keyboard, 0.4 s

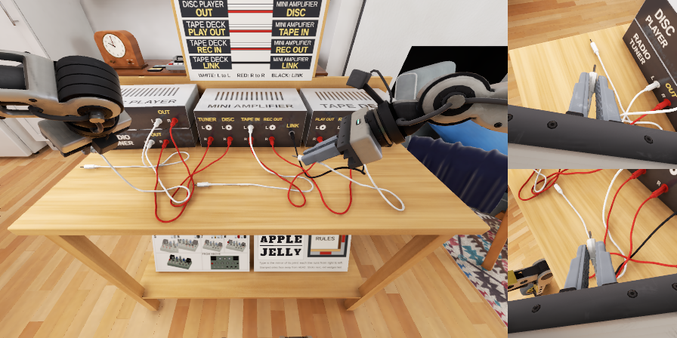R 115 233 307, -68 68 29, 39 0 92, 11. L -343 220 327, -64 67 37, 51 1 86, 11. Base. Head -1 41. Camera 344, 0 66 75, 100 0 0

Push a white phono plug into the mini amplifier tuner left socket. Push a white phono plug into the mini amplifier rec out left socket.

R> a18 r18 w39 e16 x11 L> d62 r13 w33 e15 x11
